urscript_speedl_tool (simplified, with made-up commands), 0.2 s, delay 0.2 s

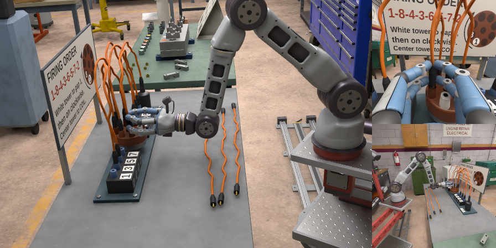R -228 626 1359, -99 -6 14, 14 -7 99, 3, tips 18 -12 147, 18 7 148, -18 9 146, -18 -17 145. Base. Camera 773, -3 43 90, 100 8 0

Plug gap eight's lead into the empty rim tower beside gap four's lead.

speedl(in_tool([0.010, -0.004, -0.004, 0.00, -0.08, 0.11]), a=5)
rq_move(222)
set_thumb([0.000, -0.105, 0.034])
set_index([0.000, 0.149, 0.059])
set_middle([0.000, 0.132, 0.053])
set_ring([0.000, -0.103, 0.048])
set_base([0.000, 0.000, 0.00])
